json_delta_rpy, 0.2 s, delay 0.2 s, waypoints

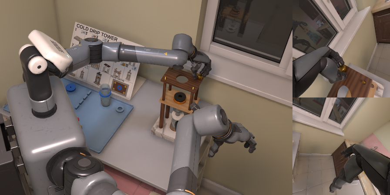R 542 -224 1338, 0 0 -100, 100 0 0, 96, tips 17 -13 122, 29 106 123, 6 107 125, -18 107 121. L 732 254 1161, -1 0 -100, -99 -14 1, 25, tips 17 -26 124, 25 -68 124, 6 -67 125, -14 -43 56. Base. Camera -14 -780 2315, 30 62 -72, 91 -40 3

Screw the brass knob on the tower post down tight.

{"right": {"position": {"x": 0.1, "y": 0.2, "z": -0.2}}, "left": {"position": {"x": 1.1, "y": 0.7, "z": -0.5}, "rotation": {"roll": 0.3, "pitch": -0.3, "yaw": 45.5}, "grip": 0.27, "thumb": {"thumb_x": 0.0, "thumb_y": 0.7, "thumb_z": 0.0}, "index": {"index_x": -0.2, "index_y": 0.0, "index_z": 0.5}, "middle": {"middle_x": 0.0, "middle_y": -2.0, "middle_z": 0.0}, "ring": {"ring_x": 0.1, "ring_y": 3.2, "ring_z": 7.7}}, "base": {"forward": 0.0, "left": 0.1, "turn_left": 0.0}}
